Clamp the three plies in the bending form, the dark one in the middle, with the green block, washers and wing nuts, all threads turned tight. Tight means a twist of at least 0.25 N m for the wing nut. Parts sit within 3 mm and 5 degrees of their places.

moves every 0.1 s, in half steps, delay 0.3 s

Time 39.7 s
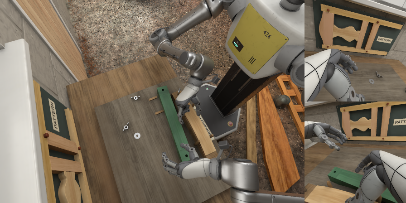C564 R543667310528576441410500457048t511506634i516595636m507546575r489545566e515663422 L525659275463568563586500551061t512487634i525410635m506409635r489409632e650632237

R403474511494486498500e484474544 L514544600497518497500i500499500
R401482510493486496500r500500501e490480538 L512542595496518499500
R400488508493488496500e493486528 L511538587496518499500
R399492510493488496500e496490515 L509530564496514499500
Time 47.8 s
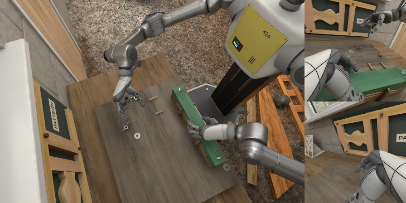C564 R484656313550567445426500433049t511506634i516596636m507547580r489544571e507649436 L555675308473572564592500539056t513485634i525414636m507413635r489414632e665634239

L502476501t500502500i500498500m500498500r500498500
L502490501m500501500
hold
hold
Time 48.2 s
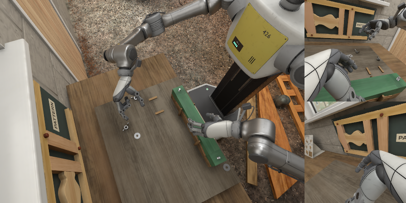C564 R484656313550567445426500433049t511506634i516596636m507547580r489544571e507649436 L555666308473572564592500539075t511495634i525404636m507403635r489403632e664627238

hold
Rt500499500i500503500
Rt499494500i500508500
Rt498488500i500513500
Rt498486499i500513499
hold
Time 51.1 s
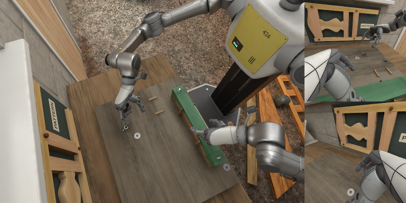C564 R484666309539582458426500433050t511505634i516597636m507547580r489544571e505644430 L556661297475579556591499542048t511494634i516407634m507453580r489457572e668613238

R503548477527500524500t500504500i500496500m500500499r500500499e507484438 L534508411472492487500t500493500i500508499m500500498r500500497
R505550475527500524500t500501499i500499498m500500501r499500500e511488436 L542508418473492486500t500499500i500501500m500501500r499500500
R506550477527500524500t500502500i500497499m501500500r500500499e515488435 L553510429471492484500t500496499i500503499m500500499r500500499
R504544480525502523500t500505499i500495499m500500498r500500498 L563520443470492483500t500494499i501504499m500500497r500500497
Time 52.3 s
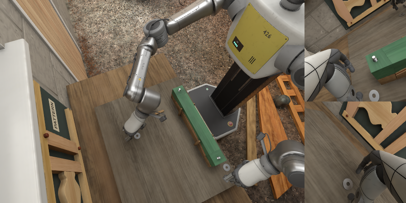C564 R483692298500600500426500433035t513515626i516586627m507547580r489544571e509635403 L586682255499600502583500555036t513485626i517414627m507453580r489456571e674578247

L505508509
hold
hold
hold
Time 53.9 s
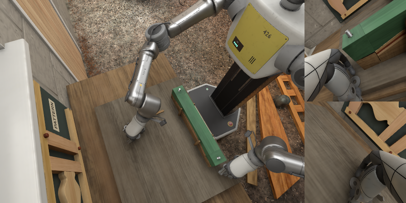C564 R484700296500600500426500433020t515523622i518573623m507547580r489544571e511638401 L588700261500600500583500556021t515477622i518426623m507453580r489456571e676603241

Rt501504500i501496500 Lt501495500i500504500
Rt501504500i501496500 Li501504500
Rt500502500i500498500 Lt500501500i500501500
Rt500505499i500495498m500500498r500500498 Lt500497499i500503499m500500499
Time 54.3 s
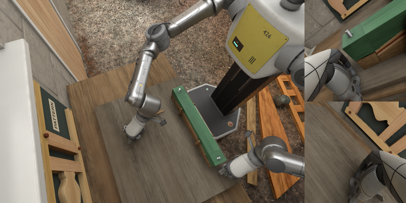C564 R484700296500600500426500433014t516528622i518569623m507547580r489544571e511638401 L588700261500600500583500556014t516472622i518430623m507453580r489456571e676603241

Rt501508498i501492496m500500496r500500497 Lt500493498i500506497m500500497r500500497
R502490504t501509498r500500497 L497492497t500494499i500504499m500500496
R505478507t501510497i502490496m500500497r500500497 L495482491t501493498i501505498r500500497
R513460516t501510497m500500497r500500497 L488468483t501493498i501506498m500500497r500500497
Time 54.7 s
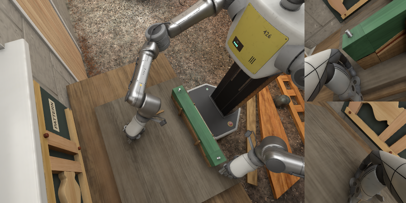C564 R484700296500600500426500433013t516528622i518568624m507547579r489544570e511638401 L588700261500600500583500556013t516472622i518431623m507453580r489456571e676603241

R527448527t501510497m500500497r500500497 L487452479t500492498i501508497m500500497r500500497
R540438543t501510497m500500497r500501497e480482540 L488428483t501491498m500500497r500500497
R549434553t501510497m500500497r500501497e479482545 L489408494t501490498i502509496m500500497r500499497
R555432558e480478546 L490398510500498500500
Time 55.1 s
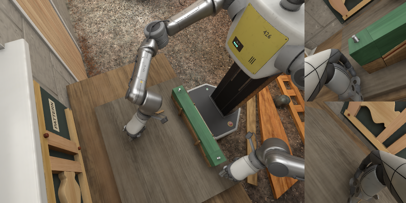C564 R486694298500600500426500433013t516528622i518568624m507547575r489544566e509636403 L586695257500600500583500556013t516471622i518431624m507453575r489456567e676600241

R559434561t501510498m500500497r500501497 L489400522500496500500t501491497m500500497r500499497
R562442564 L475424537500490500500
R565452566 L462454549500486500500t501491497m500499497r500499498
R566466567t501510497m500501498r500501499 L468478546502488501500
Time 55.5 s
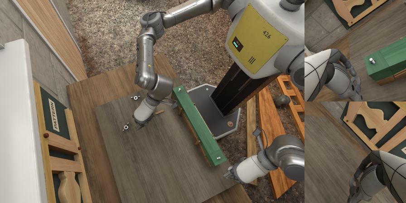C564 R496680309499600499426499433013t516528622i518568624m507547571r489545563e504632413 L584676257500600500582500557013t516471623i519431624m507453572r489455563e674581246

R568474571 L478492533500492500500
R572480577e494498542 L488498521t501491497m500499499r500499499
R573486578e498502534
R574490577e497502532 L501498506500500500500
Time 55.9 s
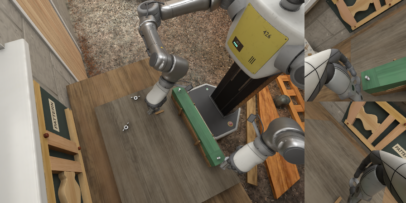C564 R510671324499600499426499433013t516528623i519568624m507548569r489546560e501626424 L577667265500600500577500564013t516471622i519431624m507452569r489454561e672592242

R573490575
R568490571
R560492562
R546494548
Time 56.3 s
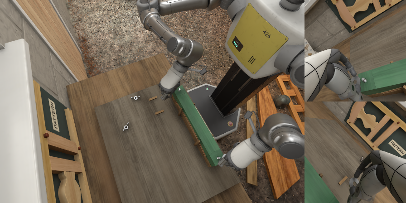C564 R525668340499600499426499433014t516528623i518568624m507548568r489546560e500626432 L576667267500600500576500565014t516471622i519431624m507451568r489453560e669600239

R530496533
R516498516
R506498505
hold
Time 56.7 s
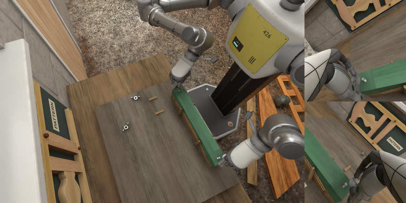C564 R536667352499600499426499433014t516528623i518568624m507548568r489546560e500625436 L576667267500600500576500565014t516471622i519431624m507451568r489453560e669600239

hold
R503506490 L489506507
R504512480 L480512509
R504514480 L479516506
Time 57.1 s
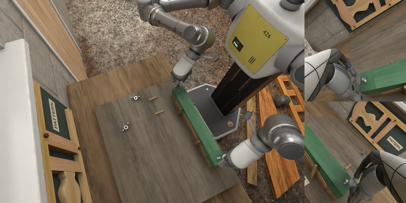C564 R537667353500600500426500433014t516528623i518568624m507548568r489546560e499624436 L576667267500600500576500565014t516471622i519431624m507451568r489453560e669600239

R503514487 L488514505
R501512498 L496510507
R502510504 L501508506
R502508504e503516503 L502508504
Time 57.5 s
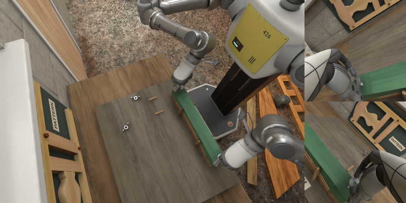C564 R538670349500600500426500433014t516528623i518568624m507548568r489546560e500626433 L572670268500600500576500565014t516471622i519431624m507451568r489453560e665609237

R502508501 L502508501
R502508501 L502508501
R502508501 L502508501
R502512504 L502512504
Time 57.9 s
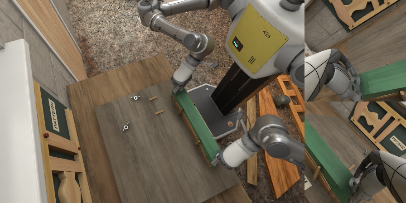C564 R538672349500600500426500433014t516528623i518568624m507548568r489546560e500628432 L572672268500600500576500565014t516471622i519431624m507451568r489453560e664612237

R502516504 L502514504
R500510503 L502510501
R502502501
hold
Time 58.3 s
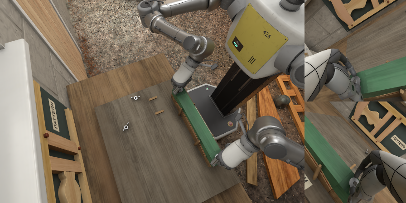C564 R538675349500600500426500433014t516528623i518568624m507548568r489546560e501630433 L572675268500600500576500565014t516471622i519431624m507451568r489453560e664613237

hold
R500498503t502508498i501493497 L500496503t501493499i500507498
R500496503t500503499i500498499 Lt500498499i500502499
Rt500499500i500501500 Lt500501500i500499500
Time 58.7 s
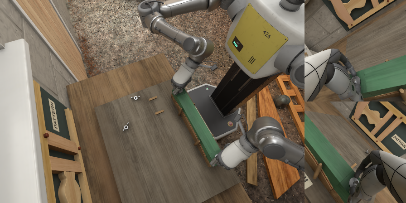C564 R538676349500600500426500433014t516528623i518568624m507548568r489546560e501631433 L572676268500600500576500565014t516471622i519431623m507451568r489453560e664614237

L503496503
R500488503t500498500i500501500 L503486503t500502500i500498500
R502474504t499497500i499506500m500499504r500499504 L500472503t499504500i499495500m500501504r500501504
R503458503t499494500i499509500m500499507r500499506 L500458503t499507500i499492500m500501506r500503507
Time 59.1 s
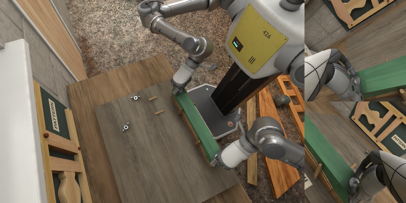C564 R538676349500600500426500433014t516528622i518569624m507548568r489546560e501631433 L572676268500600500576500565014t516471622i519431623m507451568r489453560e664614237

R502448501t499493500i499509500m500498508r500499506 L500448503i499492500m500500506r500503507
R500454503t499496500m500500507r500499506 L502454501m500500506r500501506
R500468503t500499500m500500505r500499505 L502468501t500501500m500501506r500500504
R500484503t500501500r500499504 L502482504i499499500m500501505r500500503
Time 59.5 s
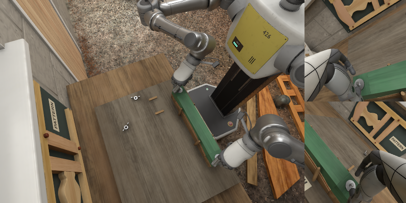C564 R538669349500600500426500433022t515523623i518576624m507547573r489545565e500628432 L572669268500600500576500565022t515477622i518424624m507452572r489456565e664611237

hold
R502498501m499501501
hold
L502498501
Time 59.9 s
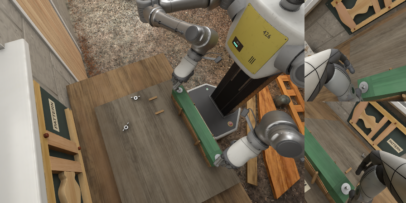C564 R538664349500600500426500433025t515521623i517580624m507546579r489544571e499622431 L572663268500600500576500565026t515479622i517421623m507453579r489457571e664606237

hold
Ri500501501m500500501
Rt499495506i500509507m500500512
Rt496484511i503521511m499515537
Rt495474510i505527509m499539550
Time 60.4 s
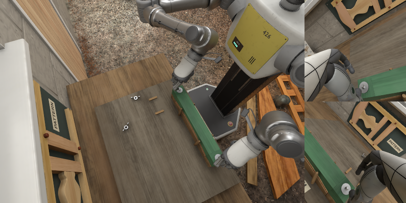C564 R538663349500600500426500433025t515521623i517580624m506547580r489544571e499622431 L572664268500600500576500565026t515479622i517420624m507453580r489457571e665606237

Rt496476504i507521503m501561539
Ri506509500m502544517
Rt499494499i504503499m501527502
Rt499497499m500511499
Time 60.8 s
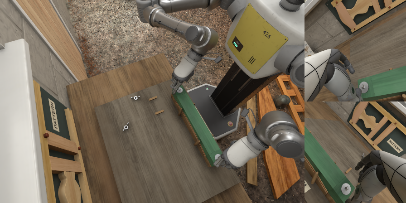C564 R538664349500600500426500433072t510501634i521607636m505572627r489544571e499622431 L572664268500600500576500565026t515479622i517420624m507453580r489457571e665606237

Rm500507500
hold
Rt500499500 Lt500500501i500499502m500500501
Lt499505506i501491507m499499512
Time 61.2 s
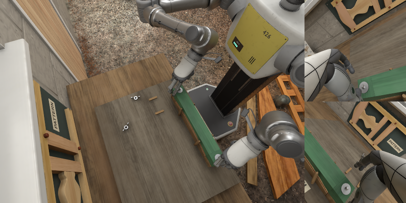C564 R538663349500600500426500433103t509491633i526609636m506611635r489544571e499622431 L572664268500600500576500565026t515479622i517420624m507453580r489457571e665606237

Lt496516511i504480512m498486536
Lt495526510i504473509m499454551
Lt496524504i507479503m501440540
Lt498514500i506490499m502455517
Lt499506499i504497499m502475502
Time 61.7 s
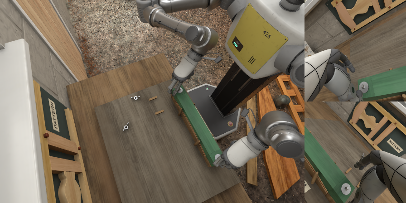C564 R538663349500600500426500433103t509490633i526609636m507613635r489544571e499622431 L572664268500600500576500565038t513485629i518409632m506452596r489457571e665606237

Lt500503499
hold
R492500504t501506501i500500499m500496500 L492500506500502500500t501495501i501499500m500506500
R475504505500496500500t501510501i500496500m500493500 L477502512500506500500t501491501i501503499m500511500
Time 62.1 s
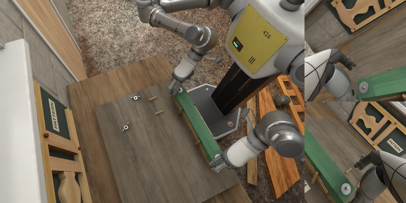C564 R538663349500600500426500433103t509490633i526609636m507613635r489544571e499622431 L572664268500600500576500565100t509508633i525392636m507393636r489457571e665606237

R451512506500492500500t502512501i500494499m500490500e501512552 L454506519500512500500t502489501i500506499m500512500
R425520506500490500500t502511500i500496498m500490500 L429508530500516500500t502489500i500508499m500510500
R406524508498488499500t502510500i500497498m500489500 L411510539500522500500t502490500i500509500m500510500
R397524509498486499500t502510500i500496499m500489500 L403512539499524502500t502490500i500510500m500510500
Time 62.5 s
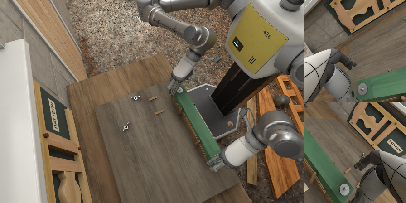C564 R535664349500600500427500432095t510495634i525605637m507609635r489544571e499622434 L569664269500600500578500563095t510505634i526393636m507394635r489457571e662609237

R396524510499486502500t502510500i500493500m500489500 L403512539499524502500t502490500i500510500m500511500
R397526509499486502500t501509500i500490500m500489500 L403512539499526502500t501491500i500510500m500505500
R397530509497486500500t500503500i500490500m500495500 L403514539500526503500t501497500i500505500m500505500
R398536507497486500500t500502500i500490500m500495500e510524529 L402514541500526503500t500498500i500505500
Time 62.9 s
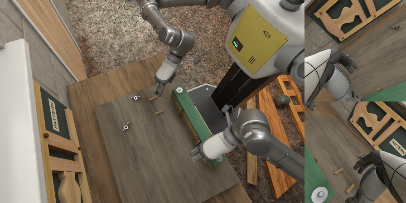C564 R516669349501600501433501426072t512509634i525599635m507595635r489544571e500624449 L551667276500600500586500551069t512491634i525404636m507408635r489457571e642625235

R406544508499486502500t500502500i500495500e509530515 L400512540500524503500i500501500
R417552507499488502500t500500499i501500500m500499500 L400512540500524503500t500493499i500504499m500504499r500500498
R438550506499492502500t500506500i500498500m500497500r500500499 L401512538500524503500t500499500i500502500m500501500r500500501
R461540504499494502500t500499500i500499500m500499500r500499500 L404512538500526503500t500497500i500502500m500502500r500500501
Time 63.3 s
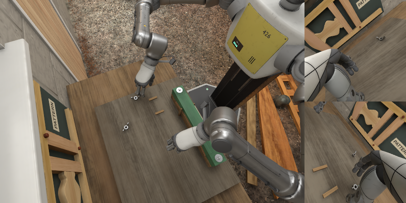C564 R494676350501600501442501419054t513516634i525587635m507586635r489544571e502627458 L529670284501600500594499533053t513484634i525413635m507415636r489457571e621634239

R480524502t500504500i500497500m500497500r500500499 L404514538500526503500t500502500m500498500e421522546
R494508501t500498500i500499500m500501500r500500501 L403516537500524503500t500501500e423522550
Rt500499500 L403524537500524503500e424518554
L404530535500524503500i500499500e429516558
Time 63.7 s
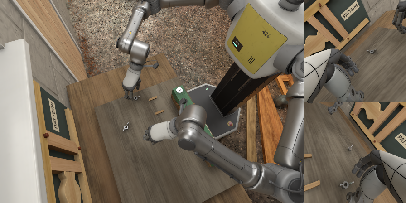C564 R479686351500600501448501415047t513519634i525584635m507583635r489544571e503632459 L507673292501600500599499514048t513481634i525417635m507418635r489457571e602638247

L411536533502522504500
L421542531502520504500e442508555
L437540526500516503500e448468535
L458530517500510503500e460424511
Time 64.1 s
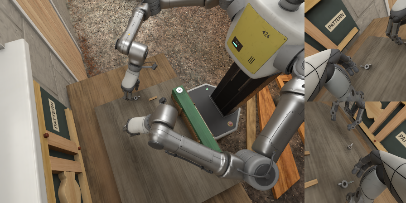C564 R478688351500600501448500415048t513518634i525583635m507583635r489544572e503633459 L485678300502600500600498495049t513482634i525417635m507416635r489457571e585641258

L477514502e473424501
L494502492e490464500
hold
hold
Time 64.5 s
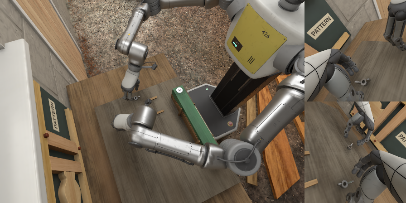C564 R478688351500600500448500415049t513518634i525583635m507583635r489544572e503633459 L470687306502600500598498482050t513482634i525416635m507416635r489457571e574634266

hold
hold
hold
R504498498
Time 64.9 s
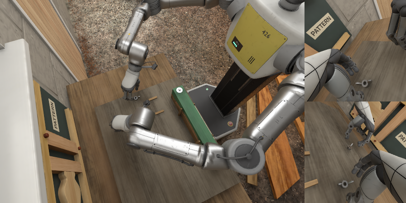C564 R478688351500600500448500415049t513518634i525583635m507583635r489544572e503633459 L469688305500600500598500482050t513482634i525416635m507416635r489457571e573629265

hold
hold
L503498500
hold
R503500500t500502500i500498500m500498500 L503500500t500499500i500501500m500501500
